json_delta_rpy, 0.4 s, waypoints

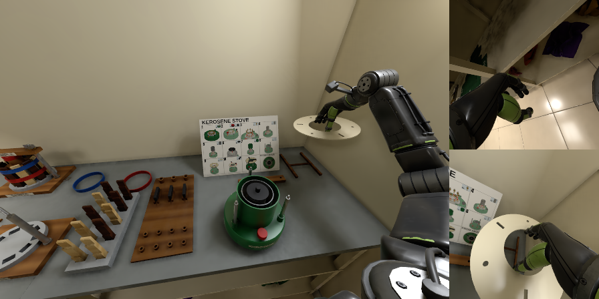R 471 -626 1159, 6 7 -100, 87 -49 2, 85, tips 13 7 127, 21 105 124, 4 108 125, -12 106 122, -28 104 102. L 220 323 512, -13 20 -97, -99 6 14, 30, tips 15 -24 124, 23 -69 125, 6 -69 125, -10 -40 66, -21 -39 59. Base. Head -22 35. Camera 103 -38 1439, 76 -31 -57, -38 -93 0

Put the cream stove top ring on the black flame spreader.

{"right": {"position": {"x": -1.3, "y": 1.4, "z": 2.6}, "rotation": {"roll": -0.2, "pitch": -0.1, "yaw": 0.0}, "grip": 1.00, "thumb": {"thumb_x": 9.4, "thumb_y": -49.6, "thumb_z": -21.8}, "index": {"index_x": 0.5, "index_y": -0.1, "index_z": -0.4}, "middle": {"middle_x": 1.0, "middle_y": 20.4, "middle_z": -7.8}, "ring": {"ring_x": -8.9, "ring_y": 30.4, "ring_z": -16.9}, "little": {"little_x": 0.1, "little_y": 0.3, "little_z": 0.1}}, "left": {"position": {"x": 0.3, "y": 0.4, "z": -0.3}, "rotation": {"roll": -0.2, "pitch": -0.1, "yaw": 0.0}, "grip": 0.32, "thumb": {"thumb_x": 0.0, "thumb_y": 0.1, "thumb_z": 0.0}, "index": {"index_x": 0.0, "index_y": -0.4, "index_z": 0.0}, "middle": {"middle_x": -0.1, "middle_y": -0.1, "middle_z": 0.0}, "ring": {"ring_x": -0.1, "ring_y": 0.0, "ring_z": 0.0}, "little": {"little_x": 0.3, "little_y": -0.1, "little_z": 0.1}}, "base": {"forward": -8.7, "left": 57.7, "turn_left": -2.9}}
